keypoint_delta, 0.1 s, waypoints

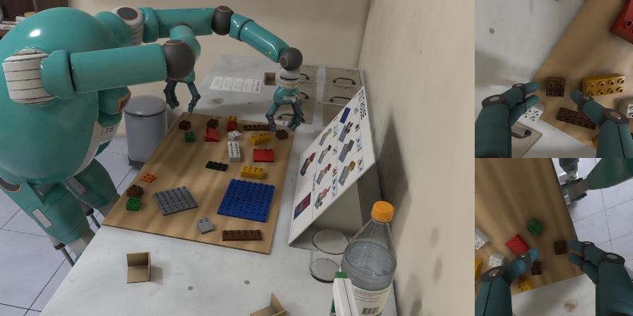R -153 630 1339, -1 100 0, -87 -1 50, 44, tips 0 -31 145, 12 30 146, -12 30 146. L 184 692 1339, -1 100 1, -93 0 -37, 48, tips 0 34 145, 12 -31 146, -12 -31 146. Base. Camera 739, 2 52 85, 100 -4 0

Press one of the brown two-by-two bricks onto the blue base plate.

R502521521511499499492500501t500496501i500505500m500505500 L500499500495500498504499501t500501500i500497500m500497500 B500500500
